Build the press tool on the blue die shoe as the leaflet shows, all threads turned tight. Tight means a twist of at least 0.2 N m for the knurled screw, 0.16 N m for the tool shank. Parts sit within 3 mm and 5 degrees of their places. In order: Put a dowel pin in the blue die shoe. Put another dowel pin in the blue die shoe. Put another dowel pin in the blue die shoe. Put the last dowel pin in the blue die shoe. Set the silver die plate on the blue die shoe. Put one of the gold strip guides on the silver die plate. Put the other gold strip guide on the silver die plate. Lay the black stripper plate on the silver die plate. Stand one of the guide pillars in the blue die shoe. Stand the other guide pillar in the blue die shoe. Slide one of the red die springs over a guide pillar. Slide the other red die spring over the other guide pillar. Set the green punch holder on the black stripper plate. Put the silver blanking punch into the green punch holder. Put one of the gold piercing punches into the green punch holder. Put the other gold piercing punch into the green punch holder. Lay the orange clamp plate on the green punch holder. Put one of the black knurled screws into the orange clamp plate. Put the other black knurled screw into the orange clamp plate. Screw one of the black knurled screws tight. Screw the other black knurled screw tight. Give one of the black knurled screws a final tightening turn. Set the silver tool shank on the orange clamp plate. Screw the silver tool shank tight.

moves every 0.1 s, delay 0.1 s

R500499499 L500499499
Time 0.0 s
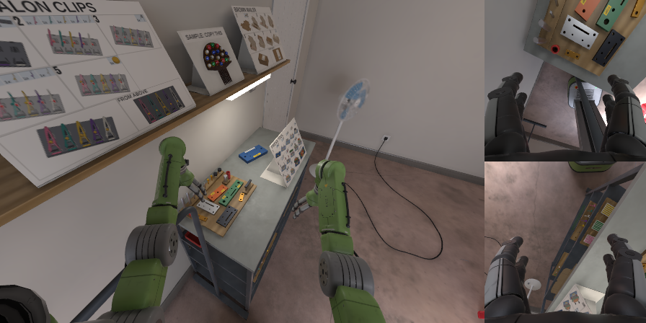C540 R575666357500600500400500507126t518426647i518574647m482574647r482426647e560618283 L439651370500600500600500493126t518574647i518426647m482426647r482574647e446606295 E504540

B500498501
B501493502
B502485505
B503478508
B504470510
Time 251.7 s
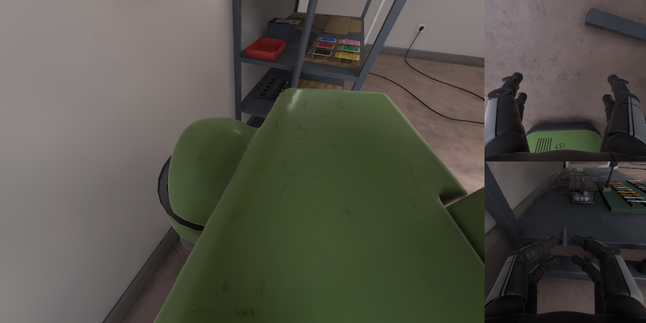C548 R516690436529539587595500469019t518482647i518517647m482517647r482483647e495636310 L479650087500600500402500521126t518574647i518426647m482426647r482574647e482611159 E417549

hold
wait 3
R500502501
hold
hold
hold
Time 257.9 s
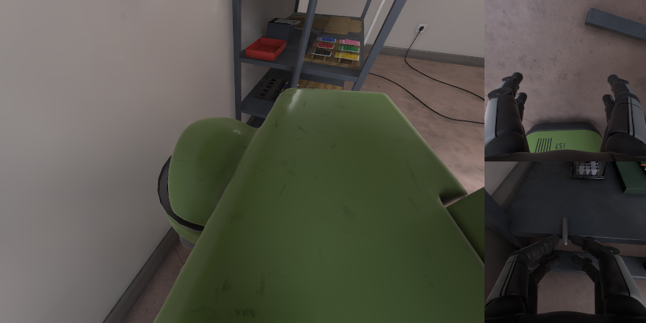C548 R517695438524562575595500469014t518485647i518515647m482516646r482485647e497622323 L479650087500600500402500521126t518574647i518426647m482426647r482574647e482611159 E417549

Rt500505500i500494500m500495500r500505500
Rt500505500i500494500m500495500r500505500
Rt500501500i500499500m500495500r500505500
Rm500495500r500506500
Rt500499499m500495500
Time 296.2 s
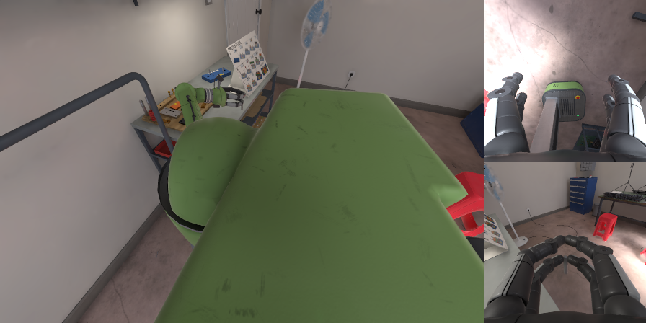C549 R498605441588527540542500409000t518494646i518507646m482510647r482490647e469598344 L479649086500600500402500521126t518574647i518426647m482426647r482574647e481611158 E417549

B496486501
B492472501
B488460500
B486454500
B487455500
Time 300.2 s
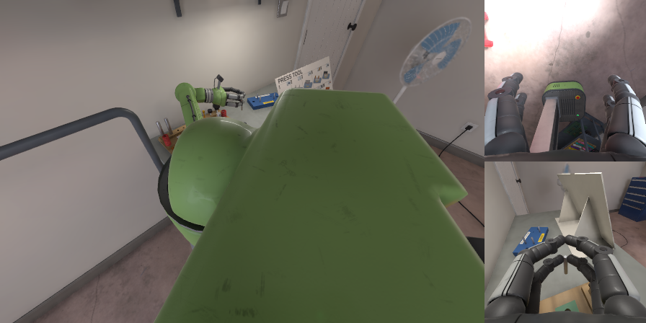C548 R498605442588526541542500409000t518494646i518507646m482510647r482490647e471598346 L479650086501600501402500521126t518574647i518426647m482426647r482574647e483611160 E417549

B475460502
B471454503
B468449503
B466445503
B464443504
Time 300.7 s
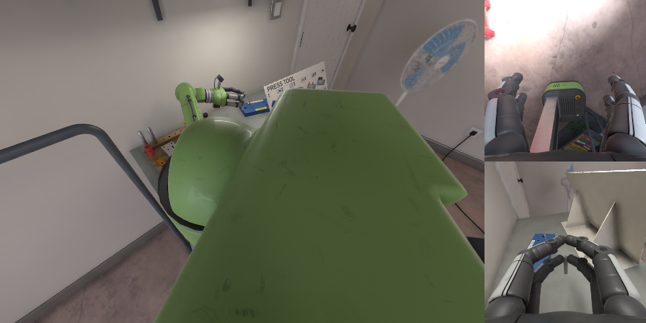C549 R498605442588526540542500409000t518494646i518507646m482510647r482490647e469598344 L479649086500600500402500521126t518574647i518426647m482426647r482574647e481611159 E417549

B464442504
B464443504
B465445503
B467449503
B471454503
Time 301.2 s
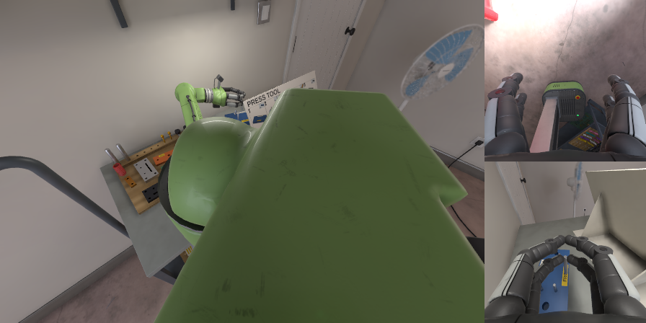C549 R498605441588527540542500409000t518494646i518507646m482510647r482490647e469598344 L479649086500600500402500521126t518574647i518426647m482426647r482574647e481611158 E417549

B475460503
B480468502
B485476501
B491485501
B496494500
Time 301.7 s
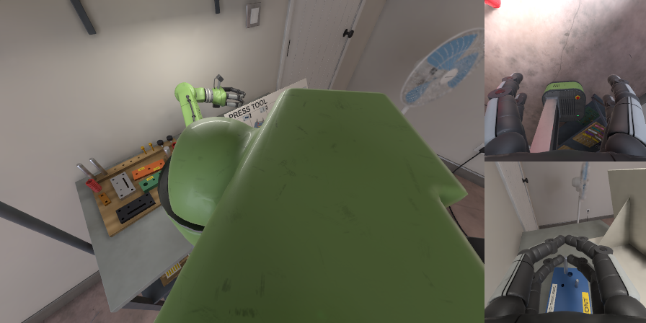C549 R498605441587527540542500409000t518494646i518507646m482510647r482490647e468598343 L479649085500600500402500521126t518574647i518426647m482426647r482574647e480611157 E417549

hold
hold
hold
hold
hold
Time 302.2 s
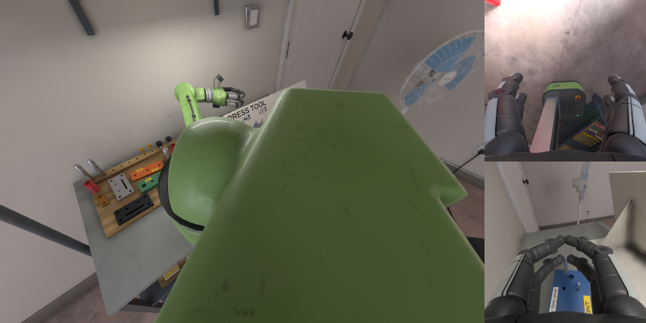C549 R498605442588526541542500409000t518494646i518507646m482510647r482490647e469598345 L479650086500600500402500521126t518574647i518426647m482426647r482574647e481611159 E417549

hold
hold
hold
hold
hold
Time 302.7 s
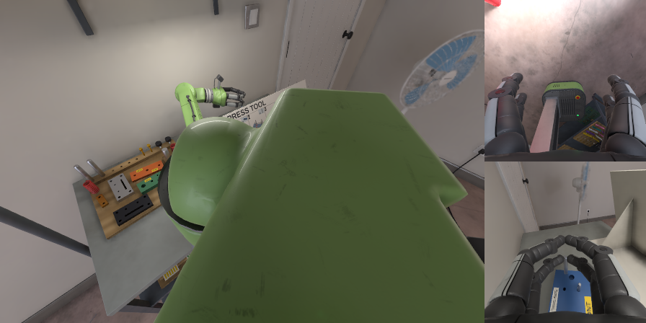C549 R498605441588526540542500409000t518494646i518507646m482510647r482490647e469598344 L479649086500600500402500521126t518574647i518426647m482426647r482574647e481611159 E417549

R501501500
R500504499
R500508499
R499511499
R499514500
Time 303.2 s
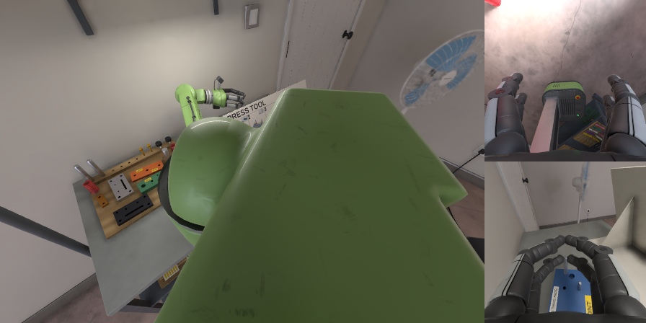C549 R498607441588526540542500409000t518494646i518507646m482510647r482490647e469598344 L479649086500600500402500521126t518574647i518426647m482426647r482574647e481611159 E417549

R498516500
R498518500500500501500
R499517500
R499516499
R499513499
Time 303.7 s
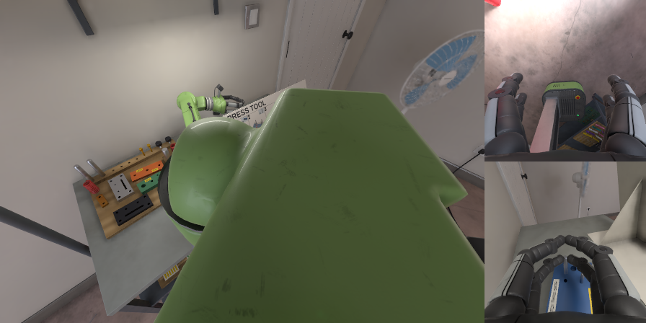C549 R497616442587527540542500409000t518494646i518507646m482510647r482490647e469600344 L479649086500600500402500521126t518574647i518426647m482426647r482574647e481611159 E417549

R499509499
R500505500
hold
hold
hold
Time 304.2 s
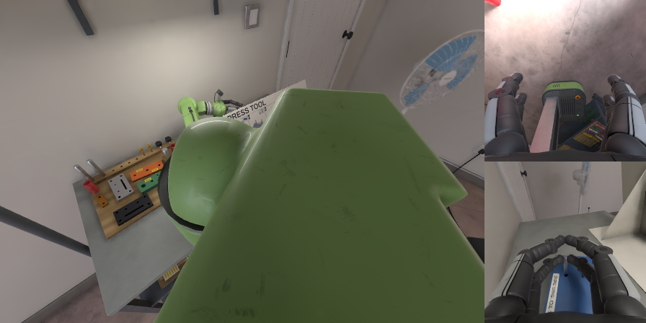C549 R496621442587527540542500409000t518494646i518507646m482510647r482490647e468601345 L479649086500600500402500521126t518574647i518426647m482426647r482574647e481611159 E417549

R501501499
R501503499
R500503499
R500502499
hold
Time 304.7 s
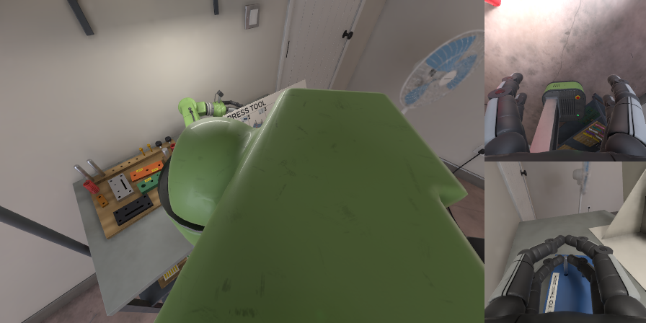C549 R496622442587527540542500409000t518494646i518507646m482510647r482490647e468601345 L479649086500600500402500521126t518574647i518426647m482426647r482574647e481611159 E417549

hold
R501499499
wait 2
R501500499
hold
R501501499
R501501499
